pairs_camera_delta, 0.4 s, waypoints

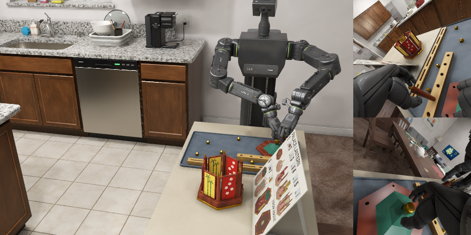R 500 111 1872, 2 90 43, 44 38 -81, 45, tips 12 11 104, 20 68 106, 5 68 105, -8 34 56, -18 33 50. L 492 92 1732, 2 90 43, 69 -32 65, 30, tips 13 -18 105, 20 -61 105, 5 -61 105, -8 -34 56, -18 -33 50. Base. Camera 979, -2 -90 -43

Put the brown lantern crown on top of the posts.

R: position x=+0 y=+0 z=+0 grip=+1 thumb thumb_x=+0 thumb_y=+0 thumb_z=+0 index index_x=+0 index_y=+0 index_z=+0 ring ring_x=+0 ring_y=+0 ring_z=+0 little little_x=+0 little_y=+0 little_z=+0 | L: position x=+0 y=+0 z=+0 grip=-19 thumb thumb_x=+1 thumb_y=-11 thumb_z=+0 index index_x=-2 index_y=+8 index_z=+1 middle middle_x=-2 middle_y=+9 middle_z=+1 little little_x=+0 little_y=+0 little_z=+0 | base forward=+0 left=+0 turn_left=+0.0
